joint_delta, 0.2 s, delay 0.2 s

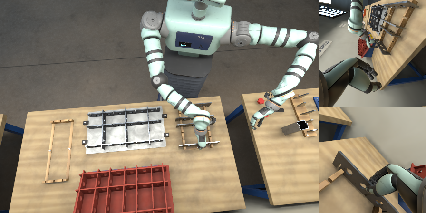R joints 78 1 -56 51 53 -78 73, 595 128 63, 0 0 -100, 97 25 0, 1, tips 13 32 104, 18 45 105, 4 46 105. L joints 3 100 -7 116 103 -26 -40, 479 387 177, 53 20 -82, -47 88 -10, 17, tips 12 -24 105, 18 -54 106, 3 -54 105. Torso joints 250. Base. Camera 791 -71 1069, -36 -5 -93, -16 99 0

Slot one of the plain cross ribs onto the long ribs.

R539546529584574386553499t501512496i499492497m500495498 L498501501501499502501501t500500500i500499500m500500500 B500500500
